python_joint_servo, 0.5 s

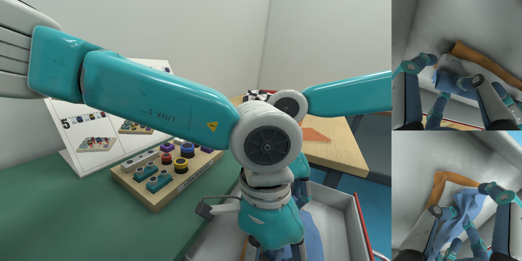R joints 69 43 -82 92 83 -84 -151, 421 -201 733, -20 -12 -97, -80 -56 23, 0, tips 0 -1 119, 50 0 123, 0 11 121, -98 0 107. L joints 82 6 -92 86 -101 59 138, 316 -122 735, -7 -23 -97, 76 62 -20, 0, tips 0 0 118, 47 0 123, 0 -12 122, -95 0 110. Torso joints 382. Base. Head 0 22. Camera 170 0 1010, 93 0 -38, 0 -100 0
right.servo_j([1.204, 0.744, -1.423, 1.613, 1.452, -1.470, -2.635])
right.gripper.move(0.000)
right.move_thumb(0.000, -0.001, 0.119)
right.move_index(0.050, 0.000, 0.123)
right.move_middle(0.000, 0.011, 0.121)
right.move_ring(-0.098, 0.000, 0.107)
left.servo_j([1.434, 0.097, -1.598, 1.500, -1.763, 1.030, 2.412])
left.gripper.move(0.000)
left.move_thumb(0.000, 0.000, 0.118)
left.move_index(0.047, 0.000, 0.123)
left.move_middle(0.000, -0.012, 0.122)
left.move_ring(-0.095, 0.000, 0.110)
torso.move(0.382)
base.move(0.000, 0.000, 0.000)
head.move(0.000, 0.386)

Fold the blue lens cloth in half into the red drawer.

right.servo_j([1.190, 0.754, -1.417, 1.626, 1.438, -1.439, -2.637])
right.move_thumb(0.000, -0.003, 0.119)
right.move_middle(0.000, 0.006, 0.119)
right.move_ring(-0.098, 0.000, 0.106)
left.servo_j([1.440, 0.089, -1.610, 1.495, -1.776, 1.039, 2.423])
left.move_thumb(0.000, -0.005, 0.115)
left.move_index(0.047, 0.000, 0.124)
left.move_middle(0.000, 0.000, 0.115)
left.move_ring(-0.096, 0.000, 0.109)
head.move(0.000, 0.389)
